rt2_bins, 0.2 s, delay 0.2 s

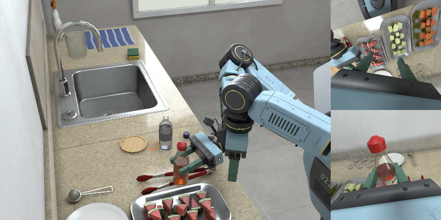R 509 -157 1126, 95 18 -24, 19 -98 1, 44. L 421 -3 1238, -1 1 -100, 47 88 1, 69. Camera 772 581 1841, -24 -80 -55, -96 29 0

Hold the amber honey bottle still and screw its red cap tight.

0 111 162 124 127 126 152 175 128 129 128 128 128 197 114
